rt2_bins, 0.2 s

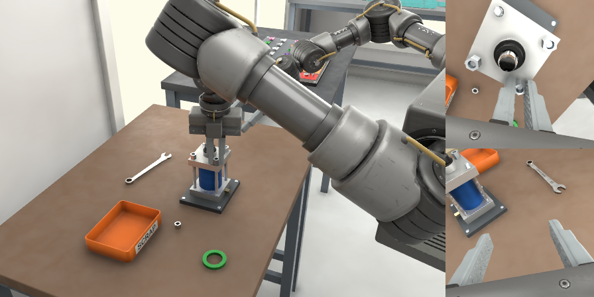R 616 -61 102, 22 83 -50, 97 -26 0, 70. L 513 149 131, 0 0 -100, -83 -55 0, 12. Base. Camera -3 776 658, 53 -67 -53, -78 -62 0

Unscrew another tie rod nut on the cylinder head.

0 128 128 128 128 128 128 93 128 128 128 128 128 212 255 128 128 128
